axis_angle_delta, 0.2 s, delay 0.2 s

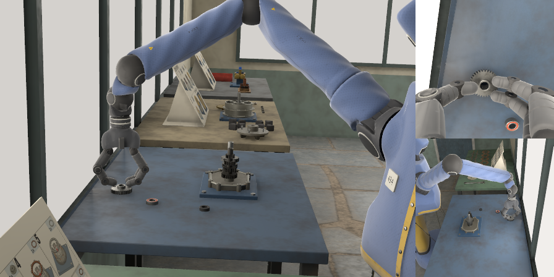R 744 -559 20, -2 1 -100, -100 2 2, 25, tips 0 -25 159, 15 23 160, -15 23 160. Base. Camera 869 1188 567, -21 -95 -22, -98 21 3

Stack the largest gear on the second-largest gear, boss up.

position: 0.0 0.0 -0.2; rotation: 0.30 -0.89 0.34 0.1; gripper: 1.6; thumb: 0.0 0.6 0.0; index: 0.0 -0.5 0.0; middle: 0.0 -0.5 0.0
base: 0.0 0.0 0.0
